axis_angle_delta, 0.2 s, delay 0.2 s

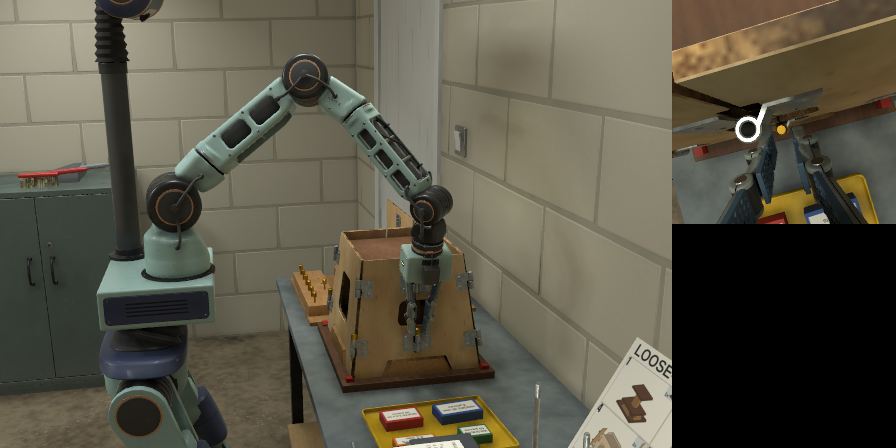R 526 -61 140, -2 22 -98, 100 0 -2, 20. Base. Camera 115 -1492 742, 16 96 -25, 99 -17 -2

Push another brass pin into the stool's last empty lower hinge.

position: -0.9 -1.2 10.6; rotation: 0.19 -0.98 -0.02 1.1
base: 0.0 0.0 0.0
